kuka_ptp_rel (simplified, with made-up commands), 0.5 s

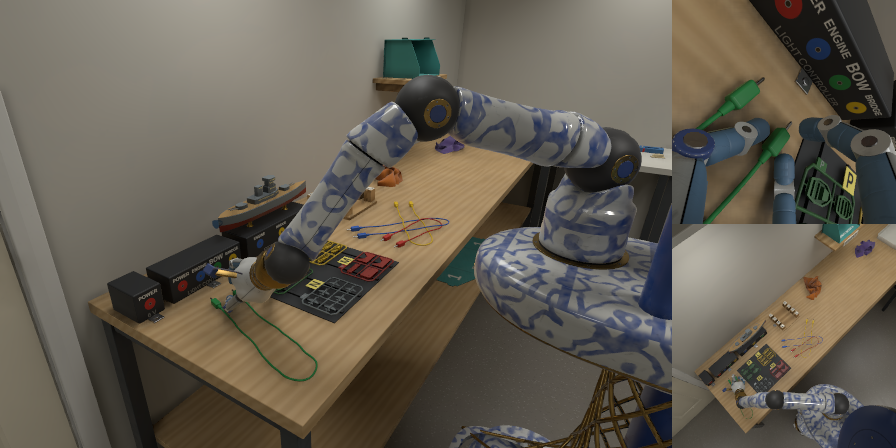R joints -43 67 0 77 93 -43 12, 647 319 21, 76 -22 -61, 5 -91 40, 29, tips 0 -22 146, 19 11 146, -19 11 146. Torso joints 578. Base. Camera 51 842 514, 50 -76 -41, -84 -55 0

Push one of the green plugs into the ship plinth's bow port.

PTP_REL {A1 -0.02, A2 0.38, A3 -0.12, A4 -0.04, A5 -0.31, A6 0.12, A7 0.50}
GRIP(14.1)
SET_thumb({thumb_x 0.0, thumb_y 6.2, thumb_z -0.5})
SET_index({index_x -4.7, index_y -3.4, index_z 0.1})
SET_middle({middle_x 4.4, middle_y -2.6, middle_z 0.0})
